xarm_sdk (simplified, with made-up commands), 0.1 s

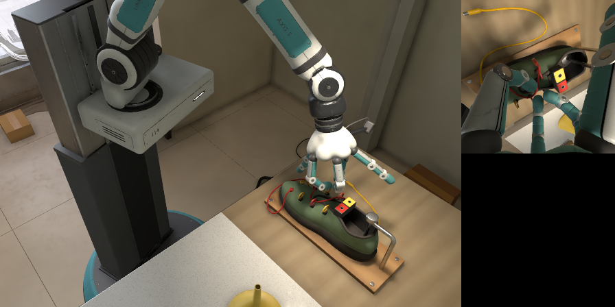R 600 67 131, 32 -14 -94, -4 -99 13, 16, tips 0 -16 132, 113 -37 129, 9 13 132, -9 13 133, -106 -34 136. Base. Camera 730 -590 825, -39 61 -69, 84 54 0
arm.set_servo_cartesian([599.6, 66.8, 131.3, 172.1, -19.0, 0.1])
arm.set_gripper_position(86)
arm.move_thumb(0.0, -16.2, 132.4)
arm.move_index(112.9, -36.7, 129.0)
arm.move_middle(9.2, 12.9, 132.4)
arm.move_ring(-9.3, 12.9, 132.7)
arm.move_little(-105.7, -34.0, 135.6)
base.move(0.0, 0.0, 0.0)

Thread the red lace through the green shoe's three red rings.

arm.set_servo_cartesian([599.4, 66.4, 135.8, 172.1, -18.9, 0.1])
arm.move_thumb(0.0, -16.2, 132.1)
arm.move_index(112.7, -36.8, 128.6)
arm.move_middle(9.2, 13.3, 132.2)
arm.move_ring(-9.3, 13.1, 132.6)
arm.move_little(-109.9, -35.3, 131.5)
base.move(0.3, 0.0, 0.0)
